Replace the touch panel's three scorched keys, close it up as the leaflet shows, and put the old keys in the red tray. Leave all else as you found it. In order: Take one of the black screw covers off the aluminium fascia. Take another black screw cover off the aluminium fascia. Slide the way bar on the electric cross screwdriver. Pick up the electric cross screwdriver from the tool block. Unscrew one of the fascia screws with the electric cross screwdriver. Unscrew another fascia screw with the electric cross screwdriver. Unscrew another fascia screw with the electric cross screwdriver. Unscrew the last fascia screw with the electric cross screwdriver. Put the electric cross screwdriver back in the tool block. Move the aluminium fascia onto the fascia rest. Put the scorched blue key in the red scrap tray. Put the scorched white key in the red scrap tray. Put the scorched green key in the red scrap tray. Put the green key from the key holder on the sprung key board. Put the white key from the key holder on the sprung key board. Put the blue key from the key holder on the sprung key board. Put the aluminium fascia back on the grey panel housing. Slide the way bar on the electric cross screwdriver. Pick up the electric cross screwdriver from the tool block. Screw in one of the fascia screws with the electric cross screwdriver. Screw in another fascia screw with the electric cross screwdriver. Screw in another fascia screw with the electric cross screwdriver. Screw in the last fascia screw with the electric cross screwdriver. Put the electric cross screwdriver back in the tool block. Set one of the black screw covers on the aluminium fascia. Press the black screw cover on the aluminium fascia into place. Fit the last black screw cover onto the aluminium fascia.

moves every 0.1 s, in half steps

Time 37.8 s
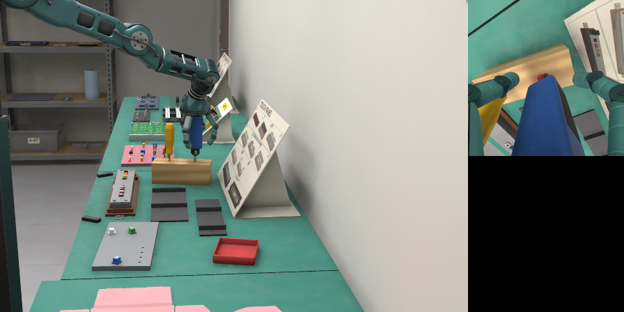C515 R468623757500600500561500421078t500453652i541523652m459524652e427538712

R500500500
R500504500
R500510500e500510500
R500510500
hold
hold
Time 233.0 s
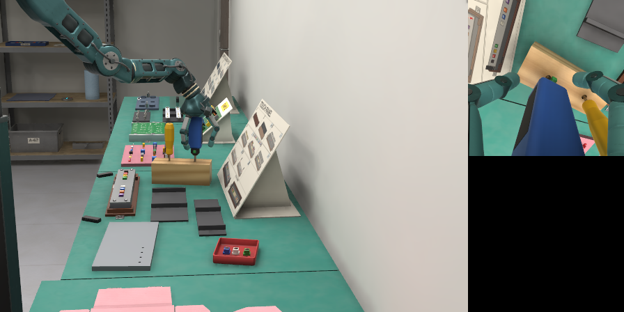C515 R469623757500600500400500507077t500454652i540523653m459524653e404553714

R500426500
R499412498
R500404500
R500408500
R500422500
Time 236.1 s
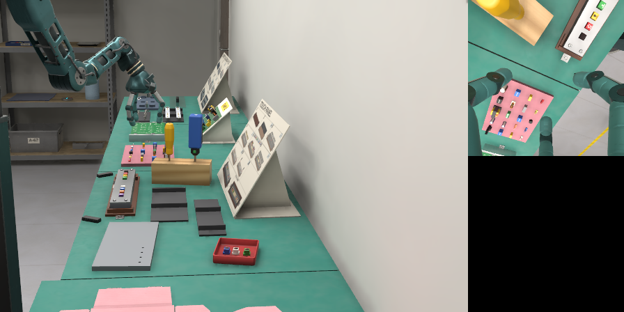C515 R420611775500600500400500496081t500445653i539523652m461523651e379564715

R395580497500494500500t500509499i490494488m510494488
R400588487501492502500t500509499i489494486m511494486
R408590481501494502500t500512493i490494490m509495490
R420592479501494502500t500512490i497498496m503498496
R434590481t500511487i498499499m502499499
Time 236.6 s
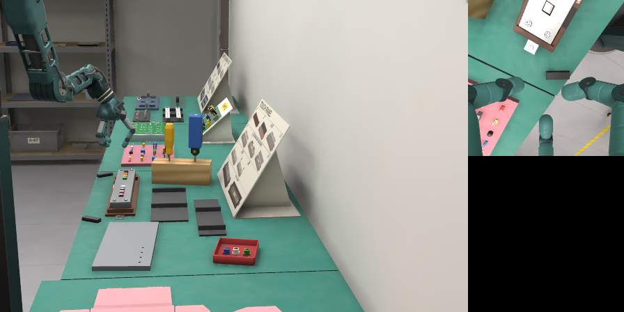C515 R396633772500600500400500491048t500463644i526515637m474515637e367571706

R457578488t500511490i498499500m502499500
R478556495500498500500t500508498i493496496m507496496
R492532499t500496504i499499500m501499500
Rt500498500
Rt500501496
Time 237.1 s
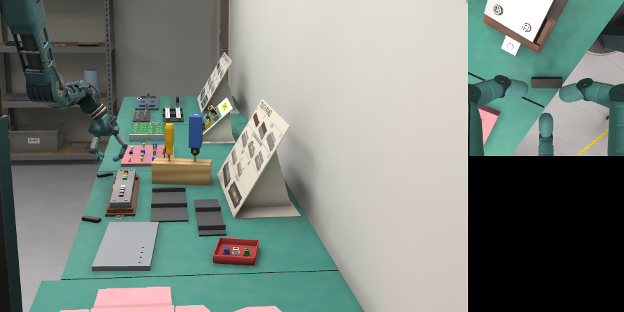C515 R391644771500600500401500490041t500468640i523513636m477514636e364572705

Rt500505496
hold
hold
hold
hold
R500518500
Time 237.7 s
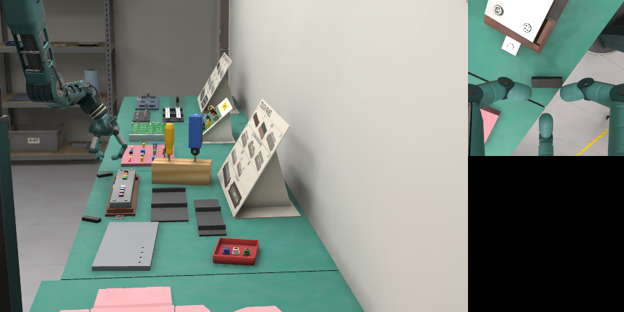C515 R392644771500600500401500490039t500472637i524514637m476514636e364572705

R499536498
R499548498
R500548503
R500540503
R498526501
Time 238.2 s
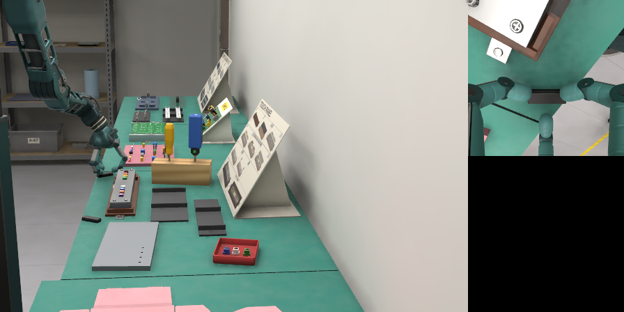C515 R391655771500600500401500490039t500472637i524514637m476514636e365570709

R499518498
R500516497
hold
hold
hold
Rt500506500i495497500m505497500
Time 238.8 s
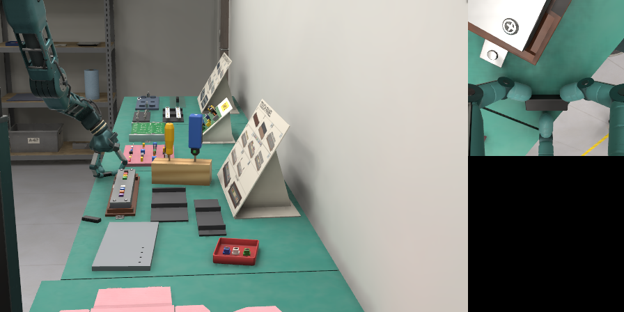C515 R391657770500600500401500490039t500472637i524514637m476514636e365569711

Rt500511500i490494500m510494500
Rt500500499i499499499m501499499
Rt500502498i496498498m503498498
Rt500502497i495497496m505497496
Rt500505497i494496496m507496496
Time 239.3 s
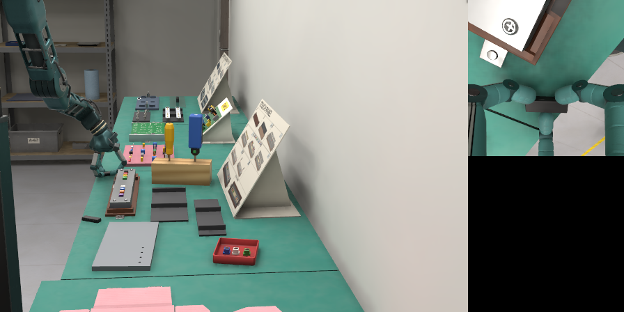C515 R391657770500600500401500490026t500478635i518510635m482511635e365569711

Rt500504498i494497497
Rt500504499
hold
hold
Rm507496497
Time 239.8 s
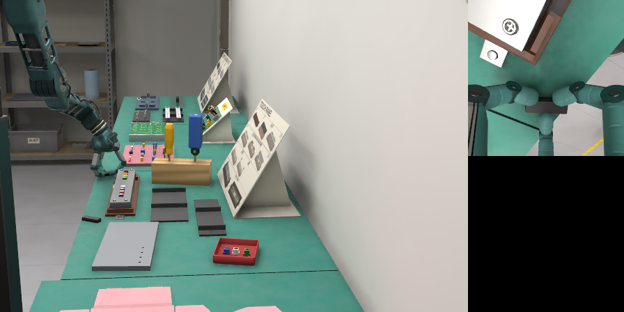C515 R391657770500600500401500490023t500481635i516509635m481511635e365569711

R500492500
R500478500
R506464495498504501500
R520454487498514501500
R542450472500528500500
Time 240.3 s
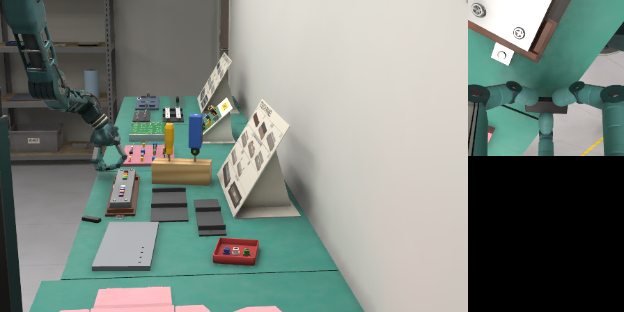C515 R393651769500600500400500494023t500481635i515509635m481511636e365571707

R562446456500542500500
R573454447500550500500
R573466450500550500500
R557484460499540498500
R539500475499528498500
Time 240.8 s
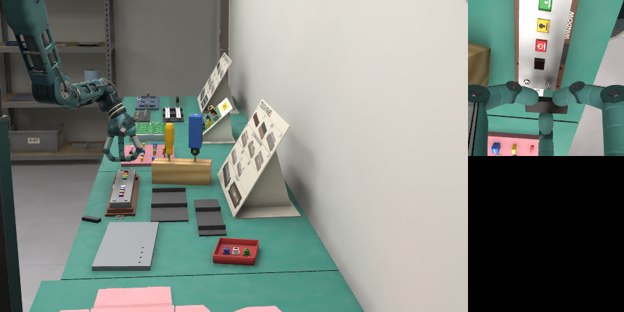C515 R409641758500600501405499532023t500481635i515509635m481511636e370572702

R520508487497514500500
hold
R502502499
hold
hold
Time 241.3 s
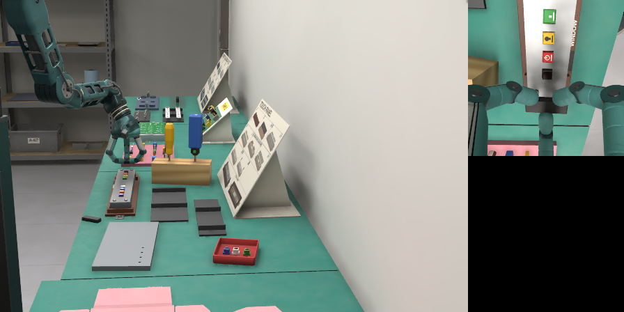C515 R412642756500600500408500538023t500481635i515509635m481511636e372572703

R500514500502500499500
R500526500502498499500
R499530498
R500522500
R500516500
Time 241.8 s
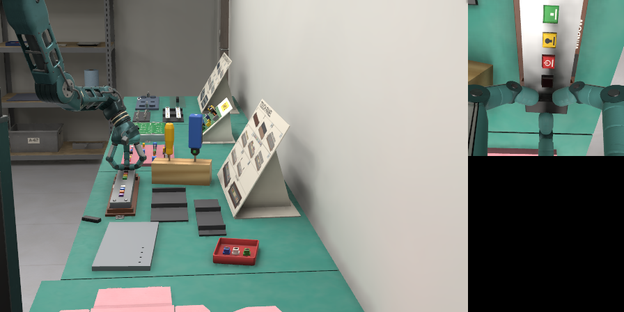C515 R412647756500600500407500537022t500481635i515509635m481511636e372571703

R500510500
hold
hold
hold
R500502500t500501500i498499499m506497497
R500500500t500497501i502501500m502499499
